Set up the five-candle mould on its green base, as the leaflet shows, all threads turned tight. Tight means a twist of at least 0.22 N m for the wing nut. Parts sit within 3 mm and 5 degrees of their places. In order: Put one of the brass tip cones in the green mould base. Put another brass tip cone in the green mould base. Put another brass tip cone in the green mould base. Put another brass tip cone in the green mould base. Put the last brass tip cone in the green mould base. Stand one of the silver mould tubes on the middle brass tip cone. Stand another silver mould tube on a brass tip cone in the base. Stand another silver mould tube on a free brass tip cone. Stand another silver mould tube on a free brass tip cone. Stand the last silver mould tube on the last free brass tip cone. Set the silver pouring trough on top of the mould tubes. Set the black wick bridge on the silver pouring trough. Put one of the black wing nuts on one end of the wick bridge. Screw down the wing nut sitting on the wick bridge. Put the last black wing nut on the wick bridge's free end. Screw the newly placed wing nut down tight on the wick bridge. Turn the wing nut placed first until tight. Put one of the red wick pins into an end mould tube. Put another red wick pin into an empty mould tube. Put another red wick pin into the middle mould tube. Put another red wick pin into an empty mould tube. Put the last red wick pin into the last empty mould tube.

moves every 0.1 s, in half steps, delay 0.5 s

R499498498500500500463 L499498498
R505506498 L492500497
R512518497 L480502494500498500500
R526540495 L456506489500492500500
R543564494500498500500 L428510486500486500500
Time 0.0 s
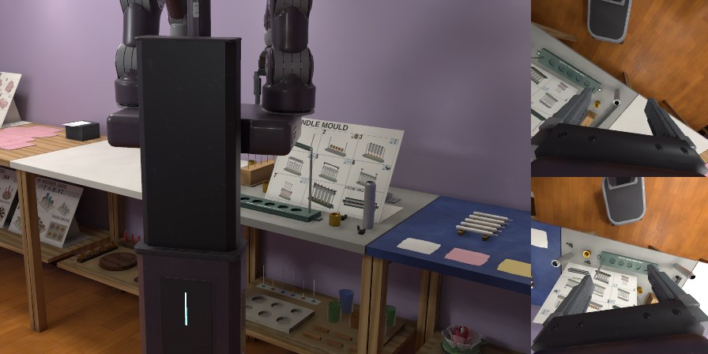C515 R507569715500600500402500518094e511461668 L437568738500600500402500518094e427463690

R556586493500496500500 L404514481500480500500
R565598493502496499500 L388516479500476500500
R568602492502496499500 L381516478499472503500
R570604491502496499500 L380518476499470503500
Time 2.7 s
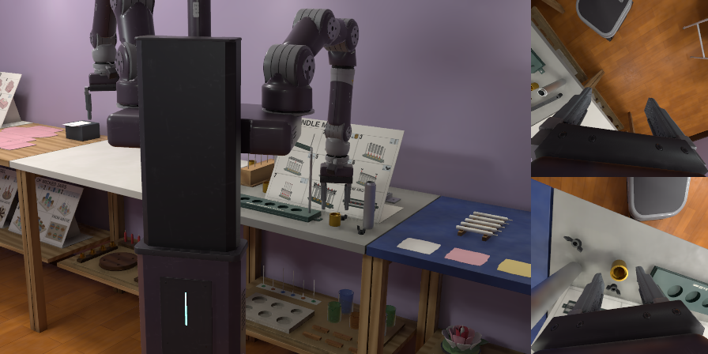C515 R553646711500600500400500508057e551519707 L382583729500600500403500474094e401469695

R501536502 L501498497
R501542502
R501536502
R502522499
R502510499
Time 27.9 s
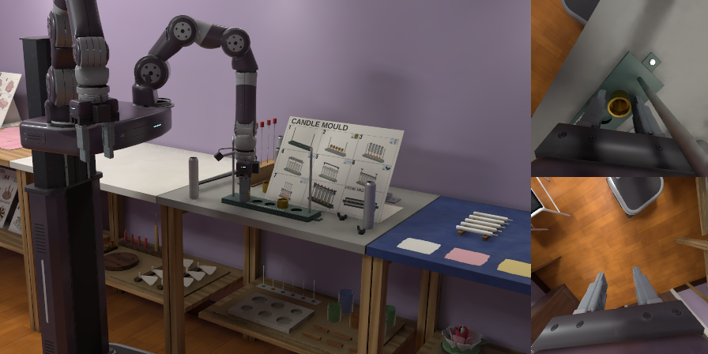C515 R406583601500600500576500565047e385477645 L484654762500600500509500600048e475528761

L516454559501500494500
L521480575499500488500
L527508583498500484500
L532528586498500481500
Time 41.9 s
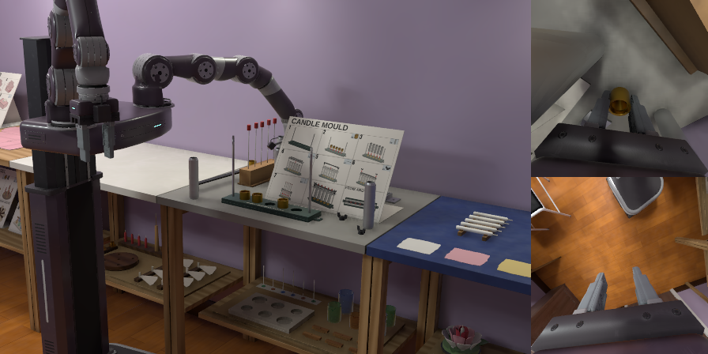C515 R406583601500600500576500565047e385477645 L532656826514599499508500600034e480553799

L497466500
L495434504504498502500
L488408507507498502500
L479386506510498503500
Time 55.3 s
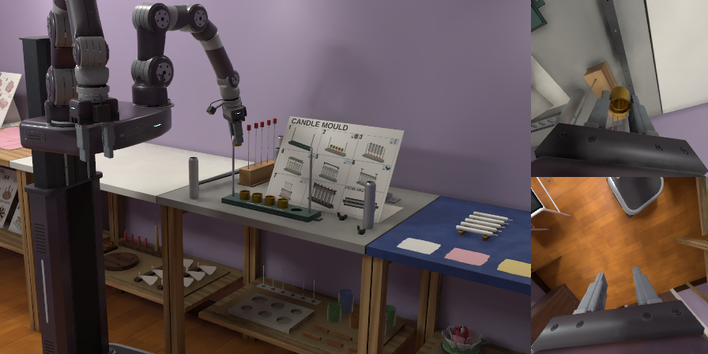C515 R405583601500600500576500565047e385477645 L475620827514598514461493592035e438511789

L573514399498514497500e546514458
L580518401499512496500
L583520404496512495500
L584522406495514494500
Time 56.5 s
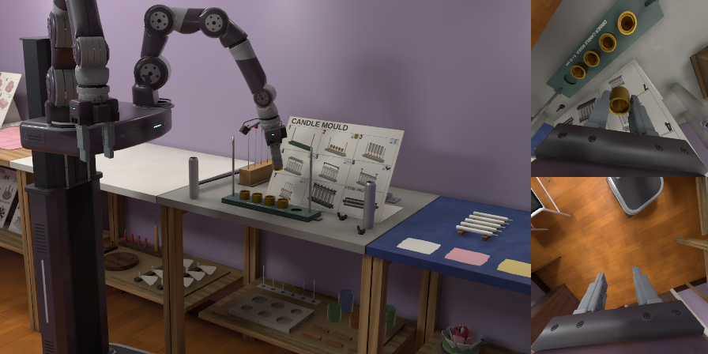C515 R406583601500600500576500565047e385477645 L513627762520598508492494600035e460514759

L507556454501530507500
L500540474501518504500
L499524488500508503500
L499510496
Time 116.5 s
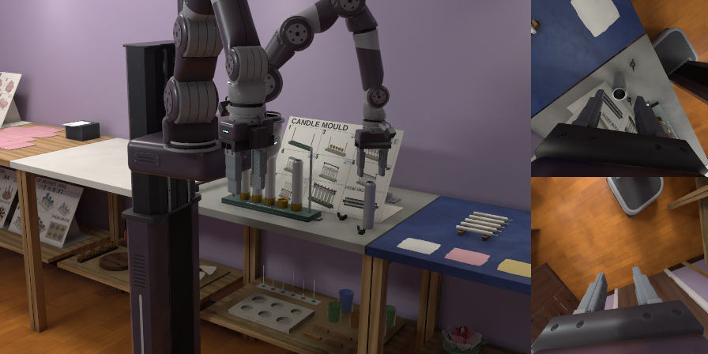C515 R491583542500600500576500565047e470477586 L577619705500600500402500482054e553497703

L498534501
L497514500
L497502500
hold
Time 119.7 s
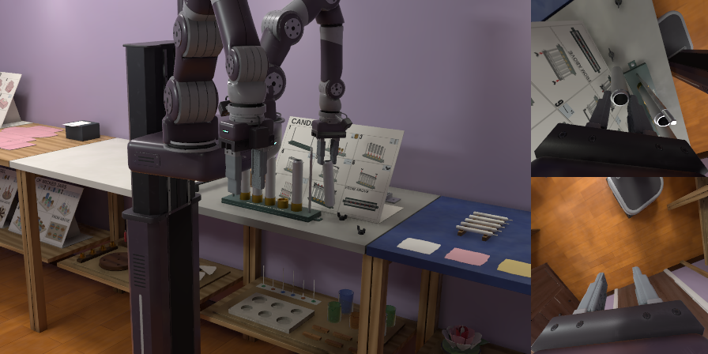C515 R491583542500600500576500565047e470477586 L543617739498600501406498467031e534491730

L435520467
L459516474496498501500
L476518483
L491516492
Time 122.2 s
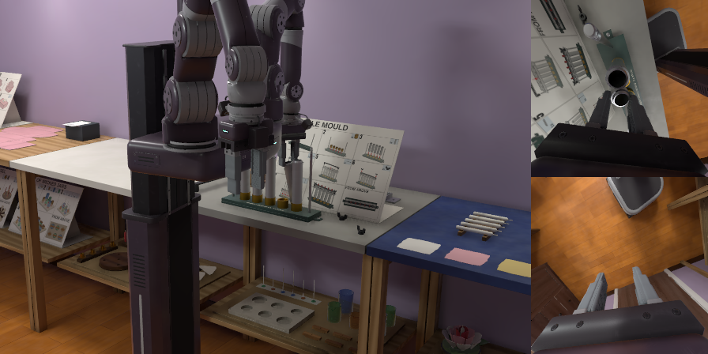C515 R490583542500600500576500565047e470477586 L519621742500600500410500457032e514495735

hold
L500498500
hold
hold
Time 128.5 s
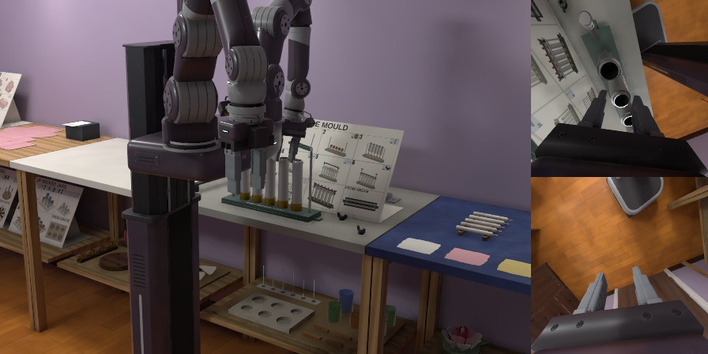C515 R490583542500600500576500565047e470477586 L514617742483598495411482457059e519491737

L566434573505488493500
L575438581507488492500
L577442582505488491500
L583446582505486491500
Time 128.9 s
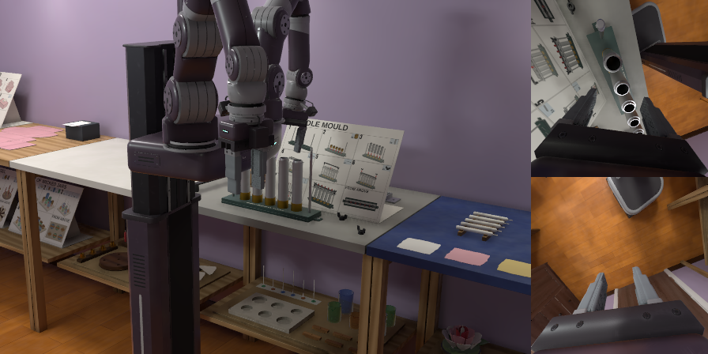C515 R490583542500600500576500565047e470477586 L517607746483599496412483456078e516483730

L586452580507488489500
L589460580508488488500
L589470583508488488500
L588488586508486491500
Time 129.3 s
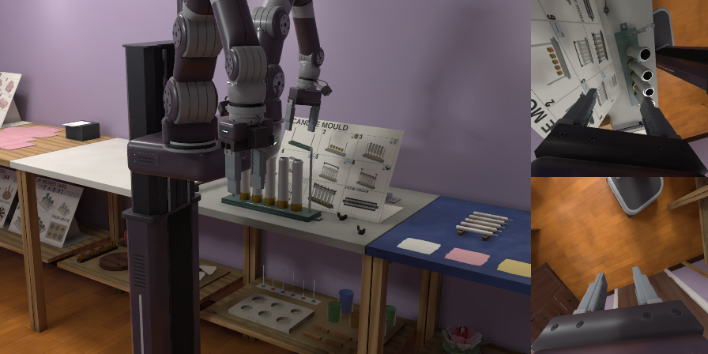C515 R490583542500600500576500565047e470477586 L531593761489599498415489448078e516481728

L587510587508486491500
L579542578508486494500
L569570565506486495500
L556594548502486496500
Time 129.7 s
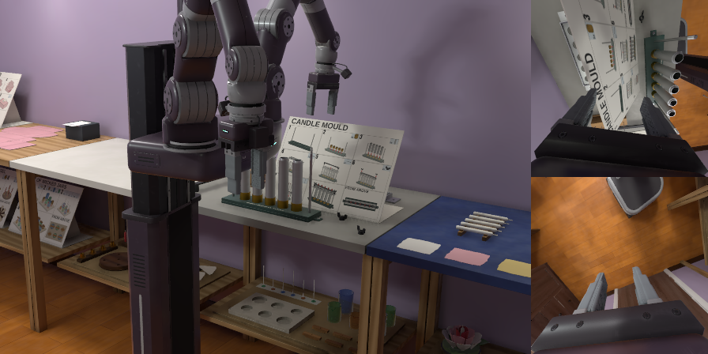C515 R490583542500600500576500565047e470477586 L549584777496600501420497440078e522484733

L543610532499486496500
L532618515499486496500
L524620504498486497500
L516622495499488498500
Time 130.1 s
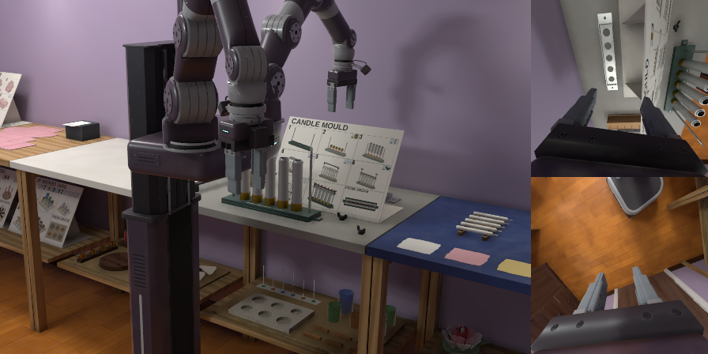C515 R490583542500600500576500565047e470477586 L565586792500600505425503434078e529493742

L513622490499488498500
L509616485497490500500
L505612483498490501500
L503596485498492501500
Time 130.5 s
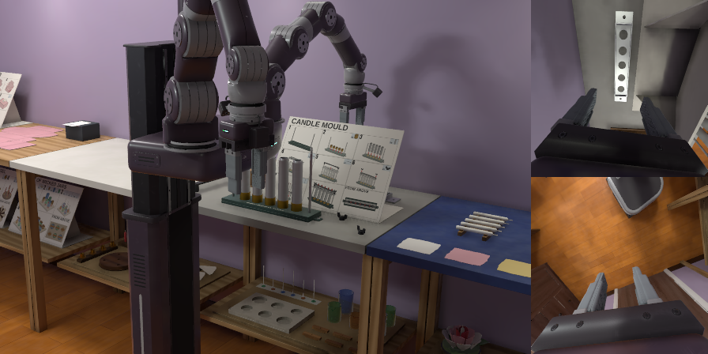C515 R491583543500600500576500565047e470477586 L576610799501600503433503426078e541515754

L500574487500494500500
L498550488500496500500
L498530491
L499512496500498500500
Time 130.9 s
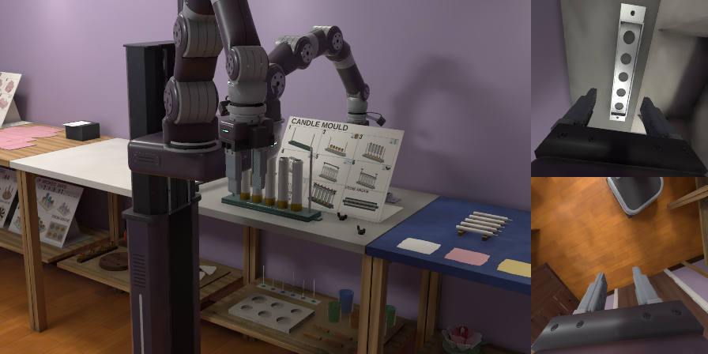C515 R491583542500600500576500565047e470477586 L579632797501600501438501421078e545528757

hold
hold
hold
hold
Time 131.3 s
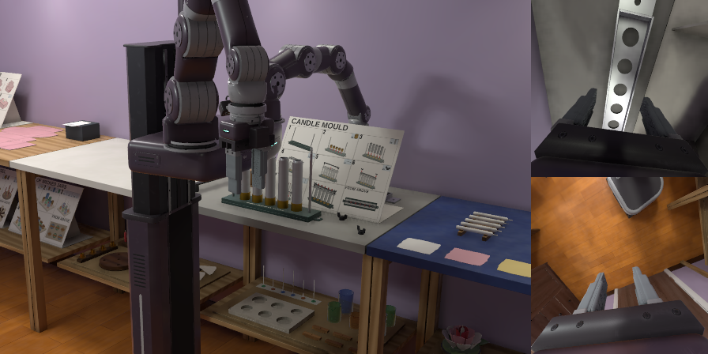C515 R491583543500600500576500565047e470477586 L579648795500600500442500418078e548541758

hold
L496496498
hold
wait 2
L499506498
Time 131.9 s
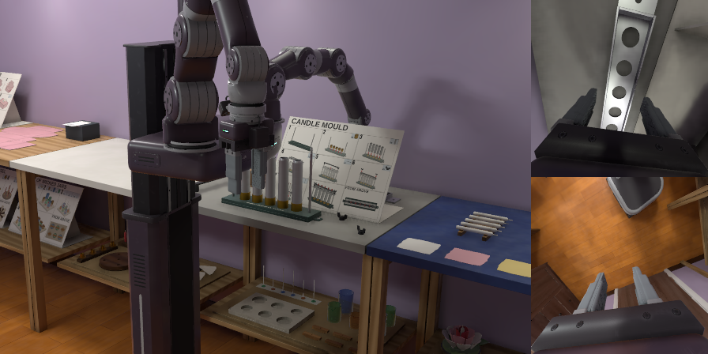C515 R491583542500600500576500565047e470477586 L579650795500600500443499418078e548543758

L497516500
L497528500
L497534500
L497528500
L497516500
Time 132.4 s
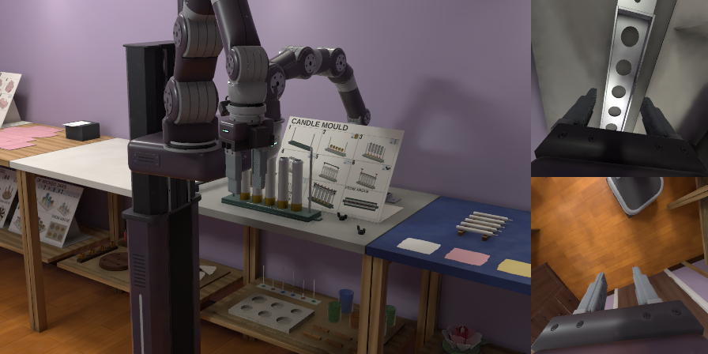C515 R491583542500600500576500565047e470477586 L579650794500600500443499418078e548542758

L497506500
hold
L499498498
hold
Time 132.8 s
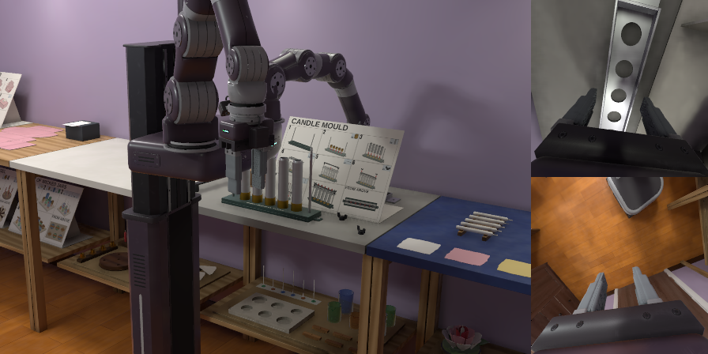C515 R491583542500600500576500565047e470477586 L579655795500600499443499418078e548547759

L499498498500502500460
L499498498500502500460
L499498498500500500460
L499498498502498499490
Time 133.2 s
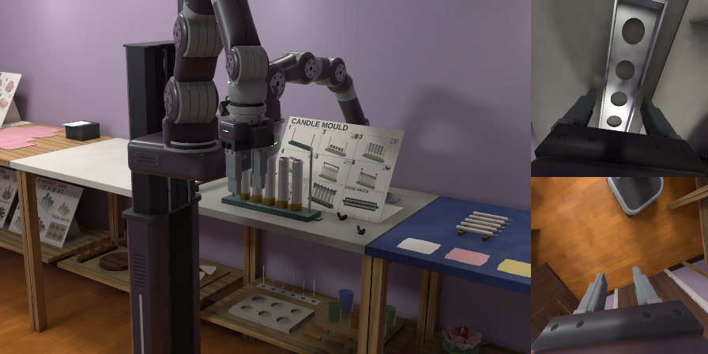C515 R491583542500600500576500565047e470477586 L579658795500600500443499418078e548550759

L499498498500500500490
L499498498500500500490
hold
hold
hold
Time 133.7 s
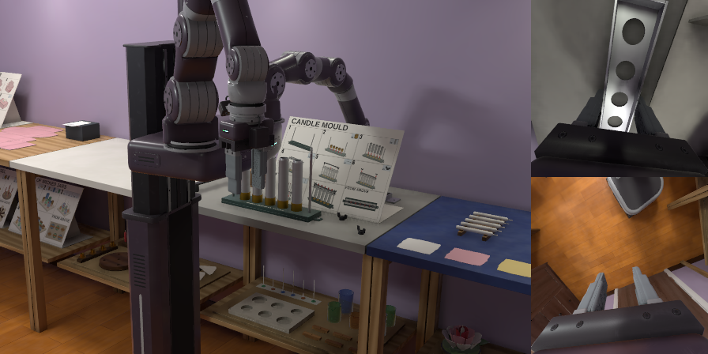C515 R491583542500600500576500565047e470477586 L579658795500600500442499418054e548550759

hold
L497486500
L497470500
L500444500
L499418498
L500396500
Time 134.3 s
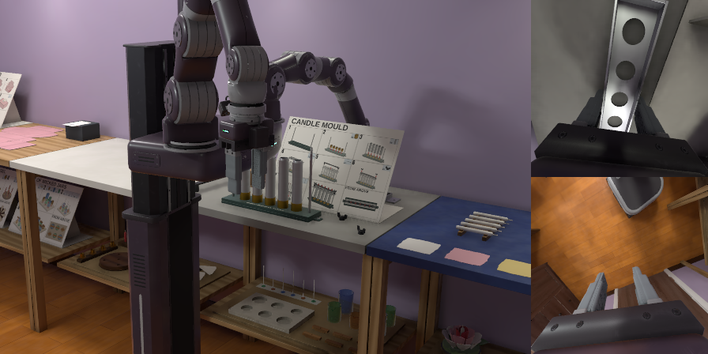C515 R491583542500600500576500565047e470477586 L579658795500600500443500418054e548550759

L497386500
L499386498
L499396498
L500412500
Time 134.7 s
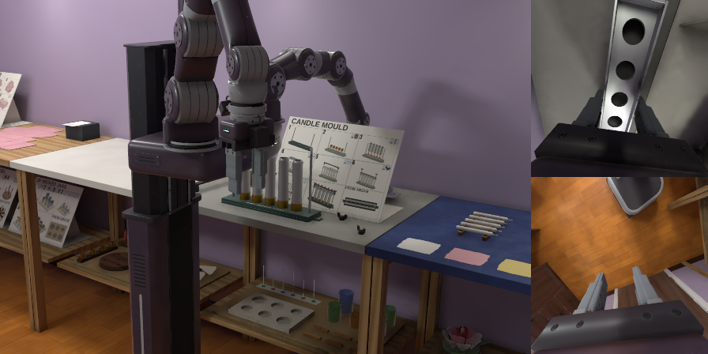C515 R491583543500600500576500565047e470477586 L579651795500600500443500418054e548545759

L498430501
L497450500
L499468498
L499484498
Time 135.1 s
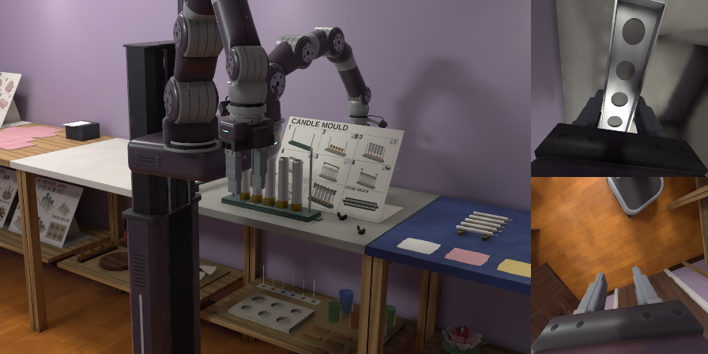C515 R491583542500600500576500565047e470477586 L579626795500600500443500418054e545523755

hold
hold
L499482498
L498466497
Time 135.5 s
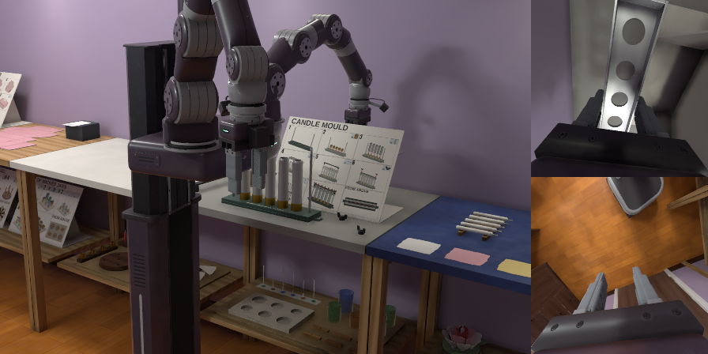C515 R491583542500600500576500565047e470477586 L579616795500600500443500418054e543517753

L496438495
L493416491
L488394482
L479386471
L466394453
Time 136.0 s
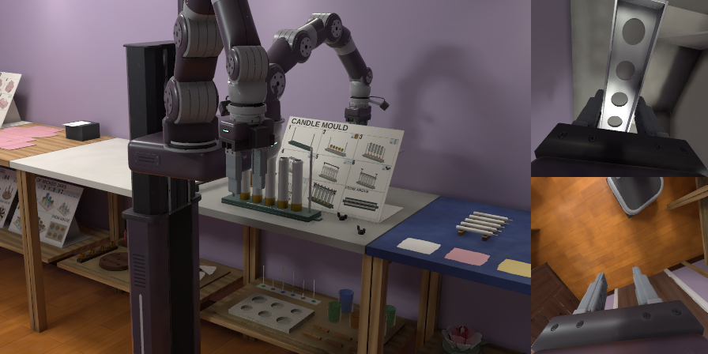C515 R491583543500600500576500565047e470477586 L579614795500600500443500418054e543515752

L452408436
L438436422
L426464413
L415488412
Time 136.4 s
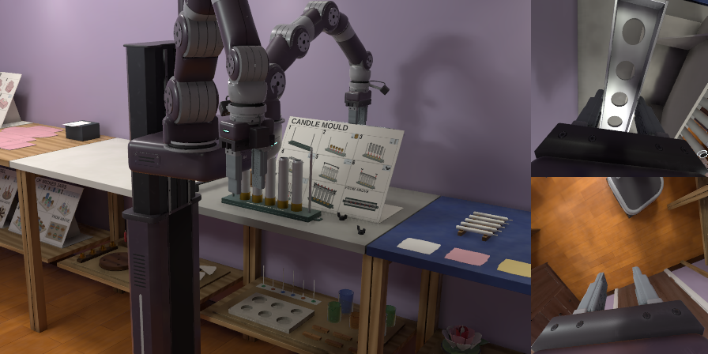C515 R491583542500600500576500565047e470477586 L578599793500600500443500418054e539506748

L409504414e445452444
Re502498496 L402516422e450460453
L400522429
L396526440498498501500
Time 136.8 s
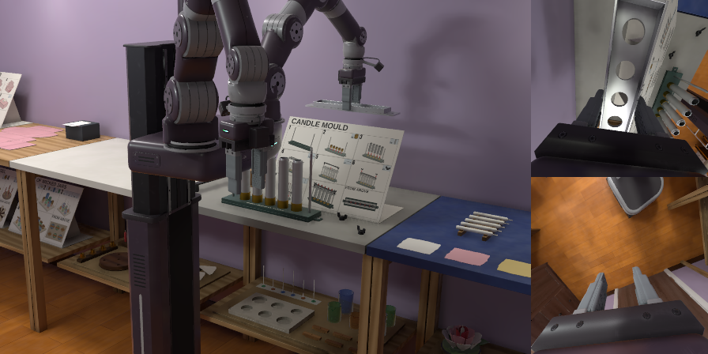C515 R491583542500600500576500565047e470477586 L567581779500600501443501418054e526486733

L391526446
L386526453
L386528460
L391530466e464504483
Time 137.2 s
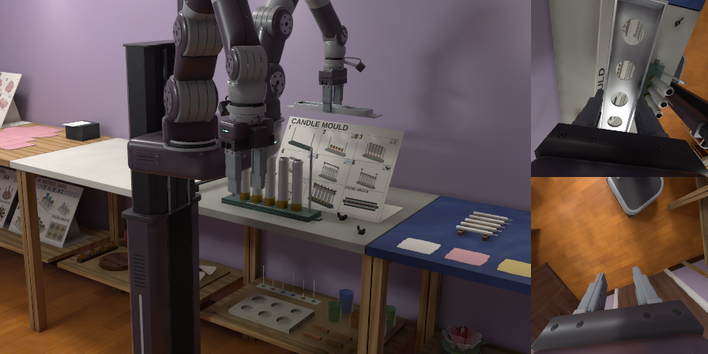C515 R490583542500600500576500565047e470476586 L548583763501600501442501418054e515478722

Re498504504 L398534474e468510492
L417536482e477512510
L440534489e487510526
L467528493e494510528
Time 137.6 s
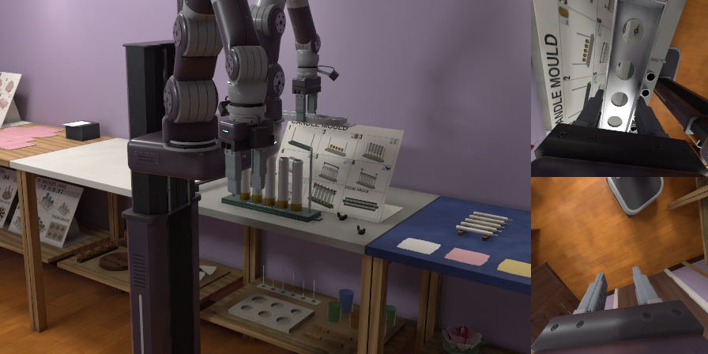C515 R490583542500600500576500565047e470476586 L526588753501600500443501418054e505475716

L485520497e499508521
L494510499e500506513
L499504498e501504507
L500500500e501502502
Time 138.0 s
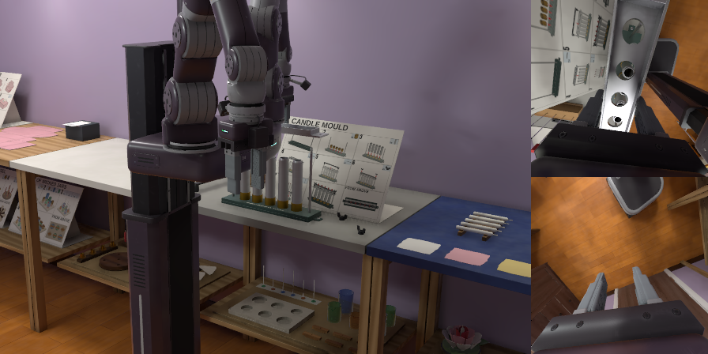C515 R490583542500600500576500565047e470477586 L509595749501600500443501418054e501477716

Le500500500
hold
hold
hold
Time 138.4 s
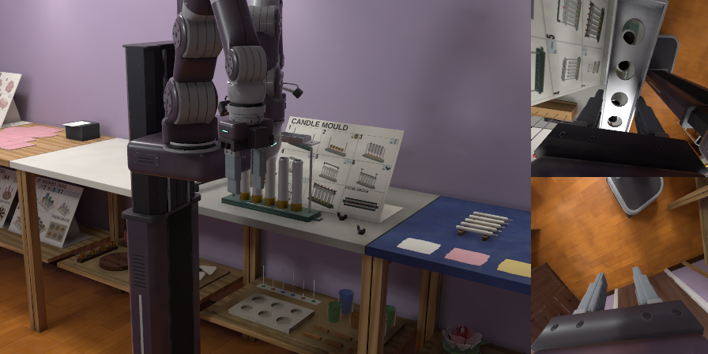C515 R490583542500600500576500565047e470477586 L504600748500600500443500418054e500478721

hold
L500500500
hold
hold
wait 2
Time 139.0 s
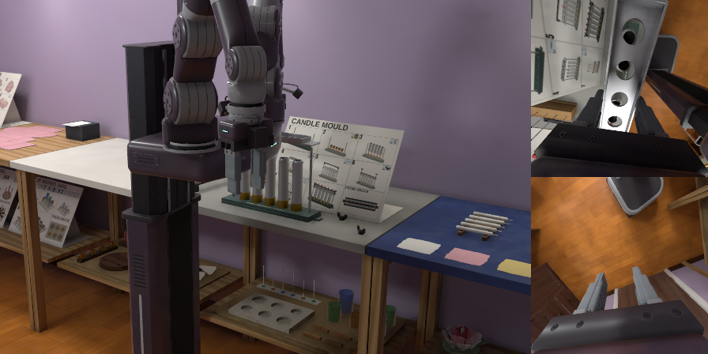C515 R490583542500600500576500565047e470477586 L504600748500600500443500418054e500479722

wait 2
L501500502
Re500498500 L501504502e500508497
L500506500e502508499
L499506498e501506502
L499506498e501506504
L500506500e502506506
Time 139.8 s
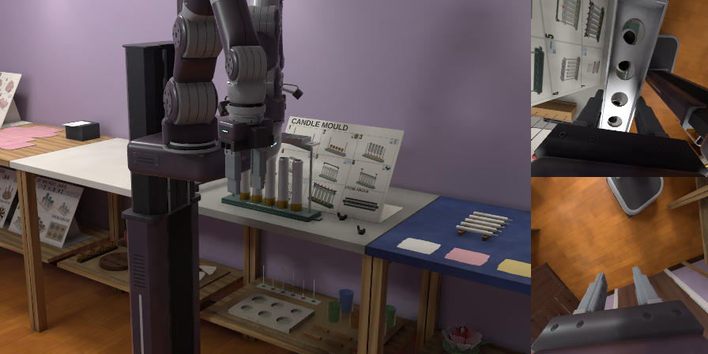C515 R490583542500600500576500565047e470477586 L504600748500600500443500418054e500479722

L500506500e502506506
Re498500501 L500506500e502506506
hold
hold
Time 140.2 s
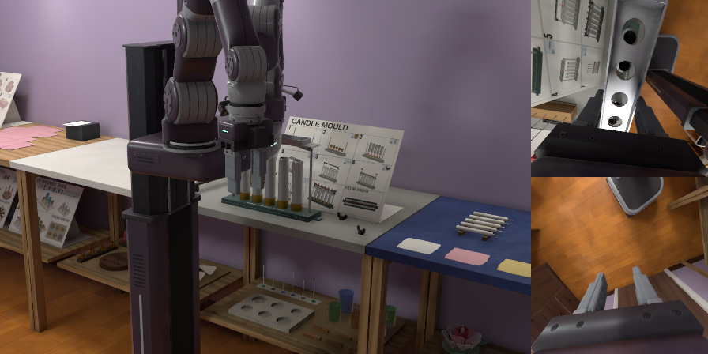C515 R490583542500600500576500565047e470477586 L504602748500600500443500418054e500481723

hold
L500510500
L500522500
L500534500
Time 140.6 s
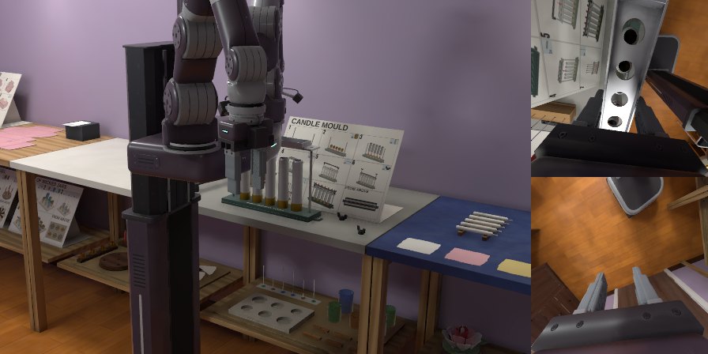C515 R490583542500600500576500565047e470477587 L504604748500600500443500418054e501481724

L500540500
L499536498
L502524499
L500516497
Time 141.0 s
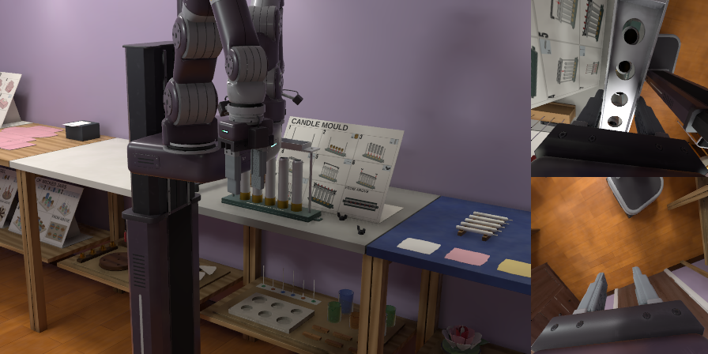C515 R490583542500600500576500565047e470477587 L504606748500600500443500418054e501482725

L500512500
hold
hold
hold
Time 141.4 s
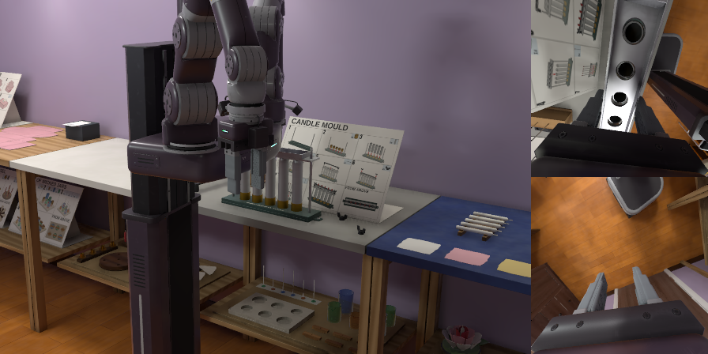C515 R490583542500600500576500565047e470477587 L504613748500600500443500418054e502488734

L500504497499500498512
hold
hold
hold
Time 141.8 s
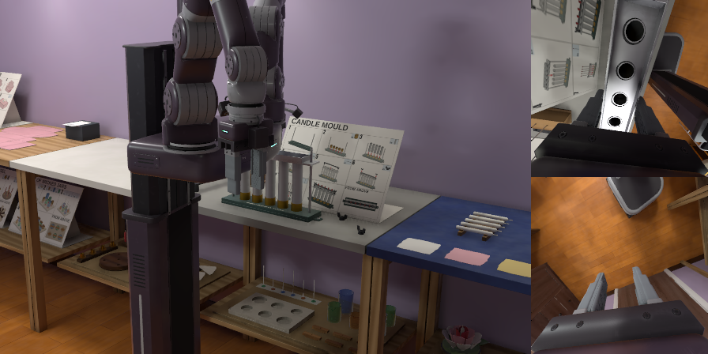C515 R490583542500600500576500565047e470477587 L504615748499600501443500418054e502490735

hold
hold
Re500498500 L500486500e498490478
L501470502500502500500
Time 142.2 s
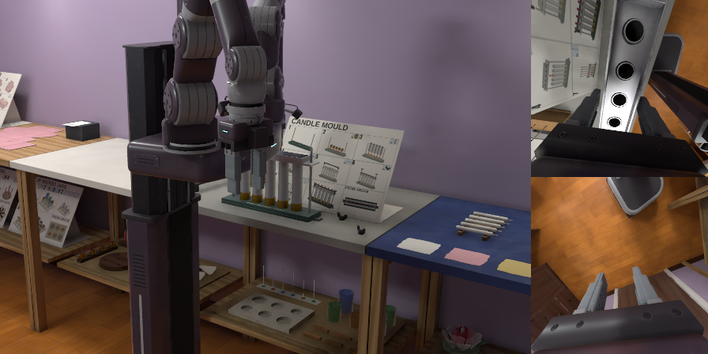C515 R490583542500600500576500565047e470477587 L504616748500600500443500418066e503490736

L505450503500512500500
L512440506500526500500
L524436514500544500500
L533438520500558500500
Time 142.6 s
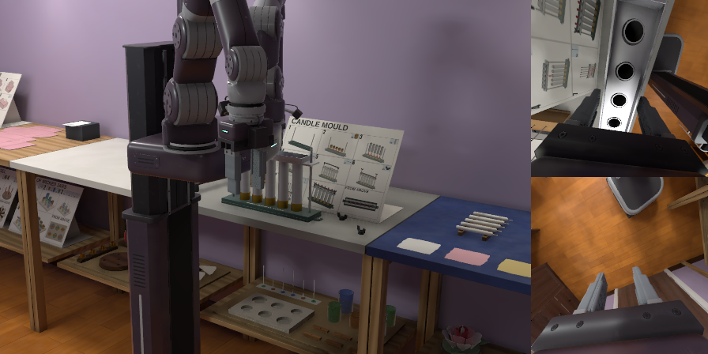C515 R490583542500600500576500565047e470477587 L504616748500600500443500418066e503490737

L538444526498564501500
L540450527497566500500
L540456525499568498500
L540460525499568498500
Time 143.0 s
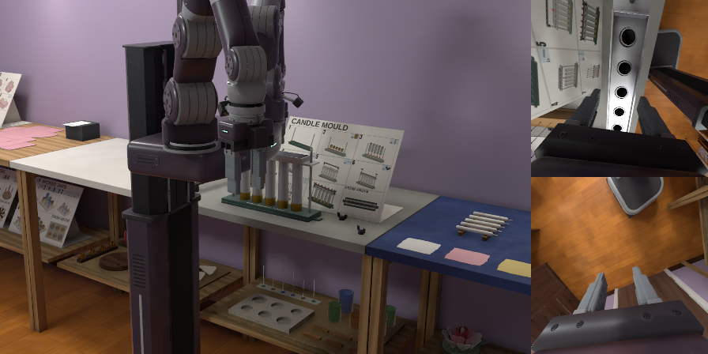C515 R490583542500600500576500565047e470477587 L506605749500600501433500425066e502484726

L540464525499566498500
L540466525499566498500
L540470525500566500500
L541472526500566500500
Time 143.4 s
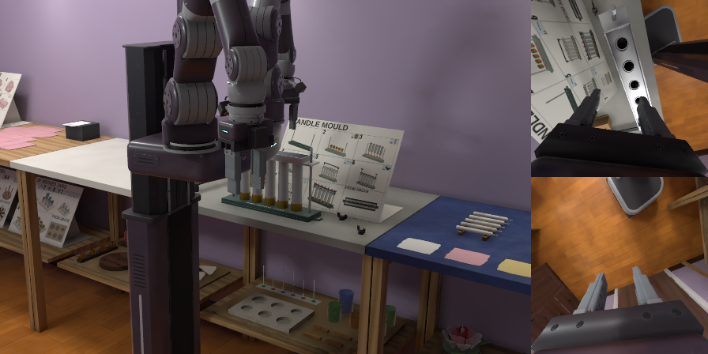C515 R490583542500600500576500565047e470477587 L514594754500600500407500462066e503479718

L544474526499566498500
L545476528499566498500
L548480528499566498500
L550482531500564500500
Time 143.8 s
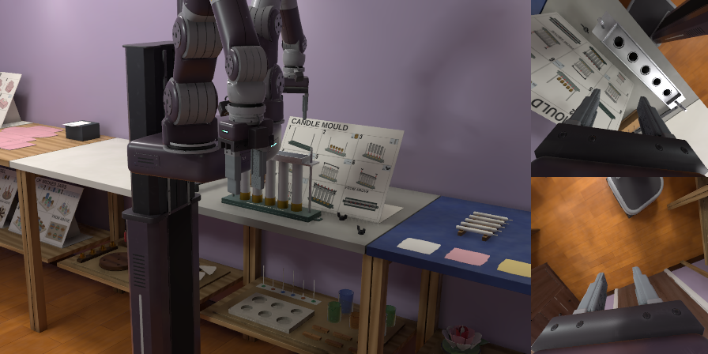C515 R490583542500600500576500565047e470477587 L522586758500600500401500510066e504477716

L555488533502562499500
L555496533500560497500
L549506530499552498500
L541516526500542500500
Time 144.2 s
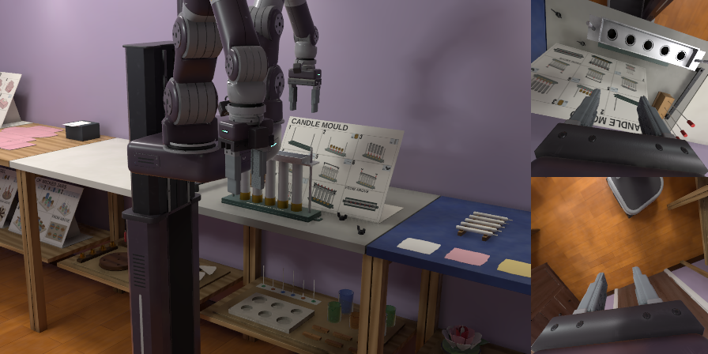C515 R490583542500600500576500565047e470477587 L531581764500600500417500555066e507478718

L525522516502528499500
L509520505502516499500
L501510502
hold
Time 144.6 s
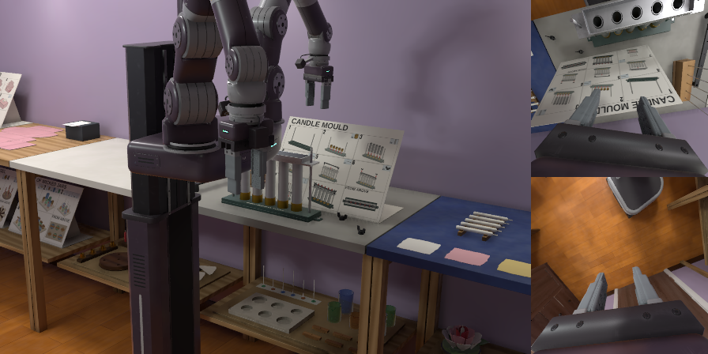C515 R490583542500600500576500565047e470477587 L543579770500600500448500586066e512480724

hold
hold
B500500501
B497498510
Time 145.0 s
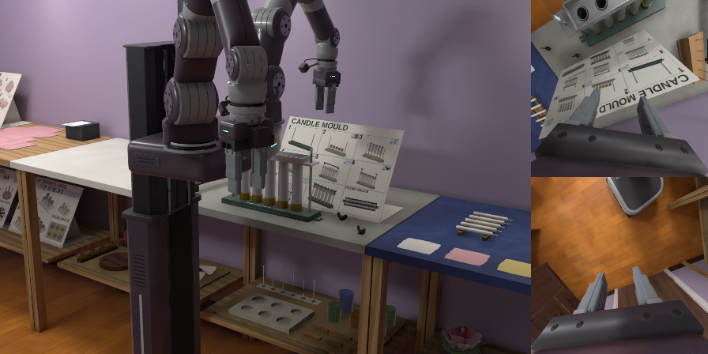C515 R491583542500600500576500565047e470477587 L548584773499600500465500594066e517483729

B493494527
B488489545
B485486558
B483485563
B484486561
